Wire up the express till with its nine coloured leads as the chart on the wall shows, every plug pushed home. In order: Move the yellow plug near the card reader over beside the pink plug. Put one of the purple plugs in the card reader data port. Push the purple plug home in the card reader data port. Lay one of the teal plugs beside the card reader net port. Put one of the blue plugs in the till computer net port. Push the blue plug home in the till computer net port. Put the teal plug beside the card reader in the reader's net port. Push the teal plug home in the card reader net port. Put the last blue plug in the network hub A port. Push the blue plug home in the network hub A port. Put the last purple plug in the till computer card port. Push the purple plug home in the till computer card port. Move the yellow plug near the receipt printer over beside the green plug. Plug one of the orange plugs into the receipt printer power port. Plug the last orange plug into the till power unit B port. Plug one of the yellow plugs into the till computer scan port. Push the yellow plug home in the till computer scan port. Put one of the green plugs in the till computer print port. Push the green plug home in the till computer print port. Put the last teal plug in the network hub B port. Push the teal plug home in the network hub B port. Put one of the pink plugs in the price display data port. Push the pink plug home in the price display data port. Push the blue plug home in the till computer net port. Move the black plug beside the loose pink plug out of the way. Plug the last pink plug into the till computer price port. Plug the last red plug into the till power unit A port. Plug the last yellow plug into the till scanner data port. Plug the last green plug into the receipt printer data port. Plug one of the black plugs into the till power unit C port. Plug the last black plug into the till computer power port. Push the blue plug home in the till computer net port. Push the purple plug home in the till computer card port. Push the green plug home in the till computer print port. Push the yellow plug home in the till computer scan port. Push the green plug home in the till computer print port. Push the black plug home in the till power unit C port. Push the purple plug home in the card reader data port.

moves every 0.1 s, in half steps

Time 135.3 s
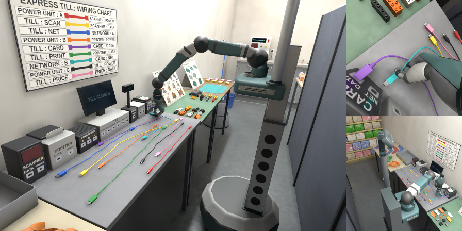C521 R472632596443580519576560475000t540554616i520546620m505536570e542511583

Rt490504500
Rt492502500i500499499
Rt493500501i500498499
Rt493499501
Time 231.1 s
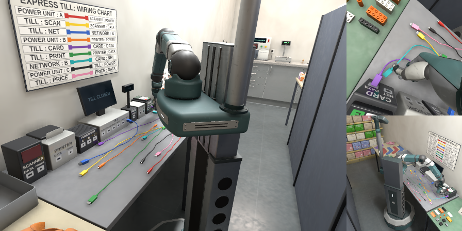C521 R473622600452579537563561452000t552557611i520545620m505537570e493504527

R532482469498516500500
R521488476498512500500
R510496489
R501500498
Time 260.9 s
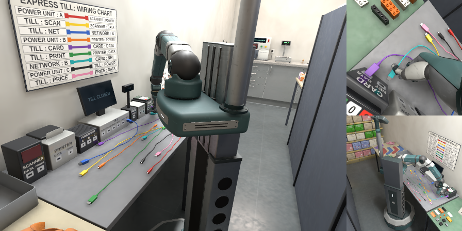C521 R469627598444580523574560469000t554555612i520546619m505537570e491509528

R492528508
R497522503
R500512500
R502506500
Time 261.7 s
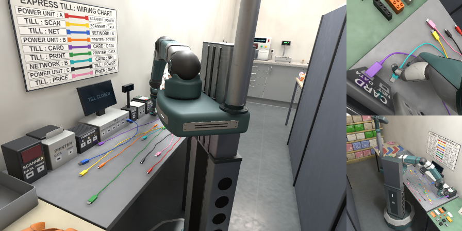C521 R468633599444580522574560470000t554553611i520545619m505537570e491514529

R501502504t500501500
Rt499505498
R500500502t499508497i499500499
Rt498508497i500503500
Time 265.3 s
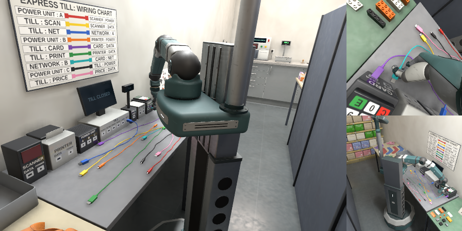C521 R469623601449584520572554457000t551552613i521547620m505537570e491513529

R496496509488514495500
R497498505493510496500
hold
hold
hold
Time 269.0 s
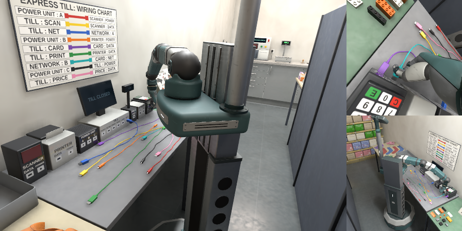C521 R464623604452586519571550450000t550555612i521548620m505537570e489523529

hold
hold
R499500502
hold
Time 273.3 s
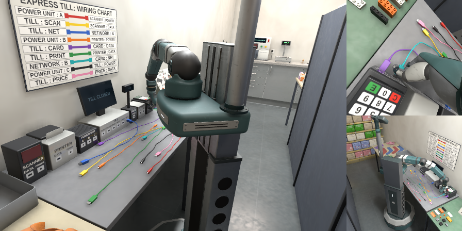C521 R463623605450583525569556454000t550555612i520546621m505537570e488517528

R496504501511500503500
R496502501509498502500
R494502501507498502500
R494502501
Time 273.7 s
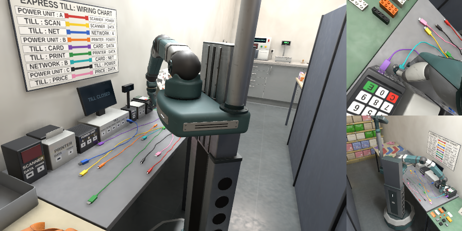C521 R463623604448580531568560459000t550555612i520546621m505537570e488512528

R492500502500500500500
R493500504
R493500506
R494502508
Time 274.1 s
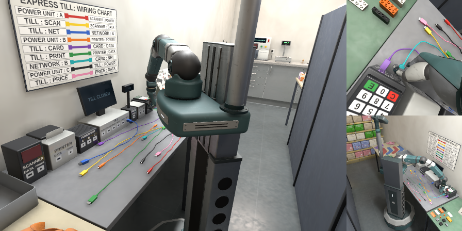C521 R462623605449580531568560458000t550555612i520546621m505537570e488513528

hold
R493504506
R493504504
hold
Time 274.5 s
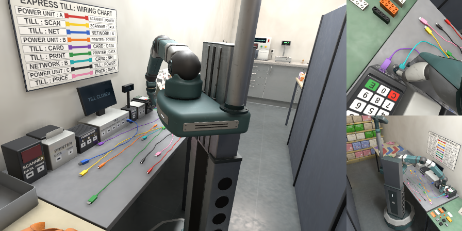C521 R462623605449580531568560458000t550555612i520546621m505537570e488513528

R493502504
hold
R493502504
hold
hold
Ri501498498
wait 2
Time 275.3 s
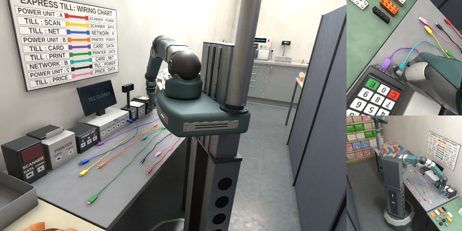C521 R461623605449580531568560458000t550555611i521547620m505537570e487513528

Rt491499503i500496497
Ri499494497
Ri499493497
Ri499493497
Ri499493498
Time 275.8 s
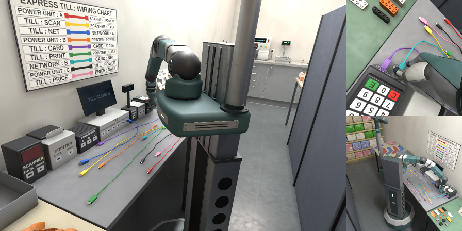C521 R461623605449580531568560458000t550554612i521546620m505537570e487513528

hold
hold
hold
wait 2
R491502504
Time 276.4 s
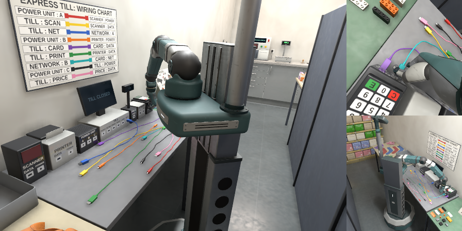C521 R462623605449580531568560458000t549554612i520546621m505537570e488513528

hold
R491500504
R491500506
R492502508
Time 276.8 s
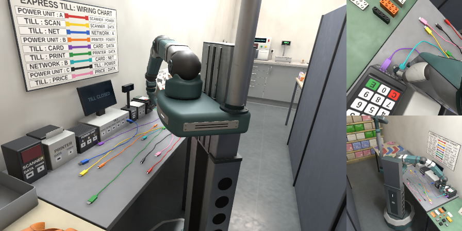C521 R462623605449580531568560458000t549554612i520546621m505537570e488513528

R490504509
hold
R489504507
R487504505
hold
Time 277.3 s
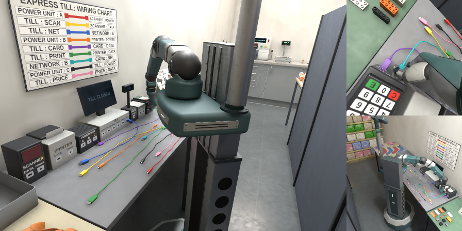C521 R462623605449580531568560458000t549555612i520546621m505537570e488514528

R487502507
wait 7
R487502505
hold
R488502509
hold
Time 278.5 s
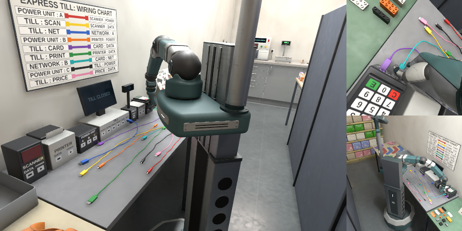C521 R462623605449580531568560458000t549555612i520547621m505537570e487514528

R486504512
hold
R486504510
R485504508
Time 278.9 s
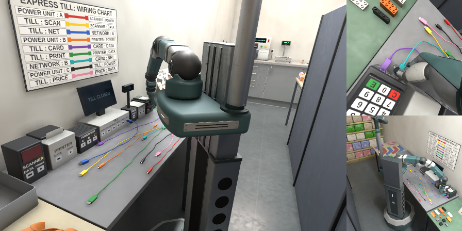C521 R462623605449580531568560458000t549555612i520547621m505537570e487514528

hold
hold
Ri500494497
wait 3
R484504508
R484502508
hold
R484502510
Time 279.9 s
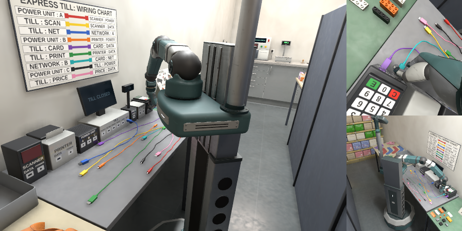C521 R461623605449580531568560458000t549555612i520548621m505537570e487514528

R484504512
hold
R484506512
hold
R484506510
hold
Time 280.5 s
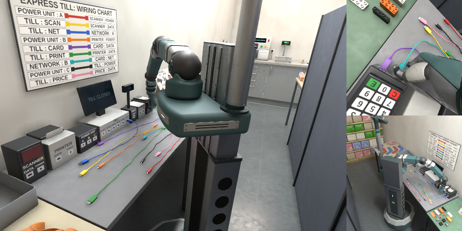C521 R461623605449580531568560458000t549555612i520548621m505537570e487514528

R482504511
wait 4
R492506508
R499506504
R504504501
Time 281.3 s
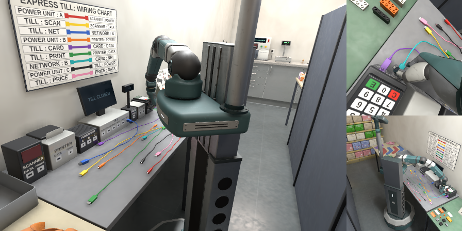C521 R462623605449580531568560458000t549554612i520546621m505537570e488514528

R510502498
R514502497
R517500496t492502501i500497498
R514498497i500499500
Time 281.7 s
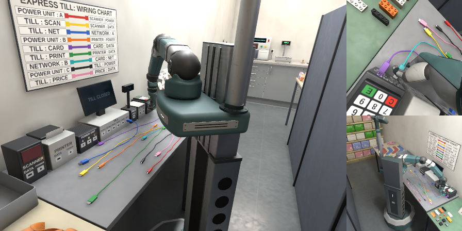C521 R464623604448580531568560459000t549553613i520542619m505537570e489512528

Ri500501501
hold
Ri500501500
R501502498
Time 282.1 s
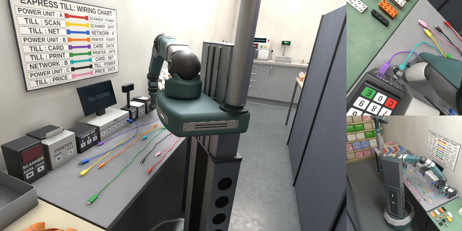C521 R465623604448580531568560459000t549553613i520543620m505537570e489511528

R507506494
R514512488500498500500
R515518484
R512524483500496500500
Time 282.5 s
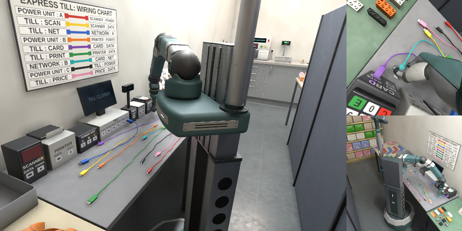C521 R467626602448580531569560460000t549553613i520543619m505537570e490511528

R508526482500496500500
R504526484500496500500
R502522491
R501520496
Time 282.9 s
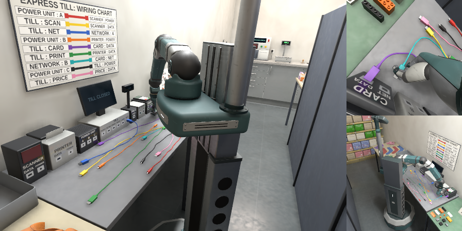C521 R468632599447580529570560461000t549553613i520543619m505537570e490512528

R500512500
hold
hold
Rt501502499
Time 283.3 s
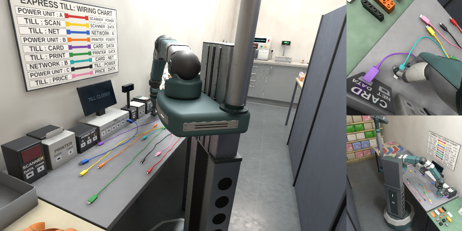C521 R468632599447580530570560461000t549553612i520543619m505537570e490513529

R500502500t504502498
hold
Rt503502498
Rt504501498
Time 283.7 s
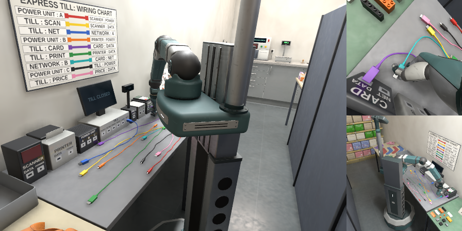C521 R468633599447580529570560461000t554555610i520543619m505537570e490513529

Rt505502497
Rt506502497
Rt505502496
Rt505501496
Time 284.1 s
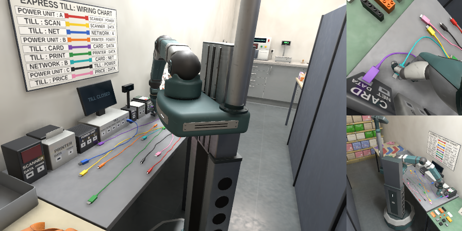C521 R468633599447580529570560461000t560557607i520543619m505537570e490513529

Rt503501498
Rt502500499
hold
R500498500
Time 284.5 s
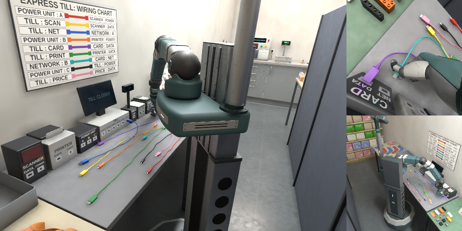C521 R468633599447580529570560461000t563557605i520543619m505537570e490513529

R500484500
R501470498
R508466492
R515468486500498500500
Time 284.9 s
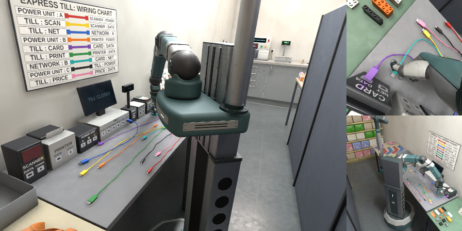C521 R469627598447580530570560461000t563557605i520543619m505537570e491508528

R527468477500496500500
R536466470500496500500
R535470468498496500500
R529476474
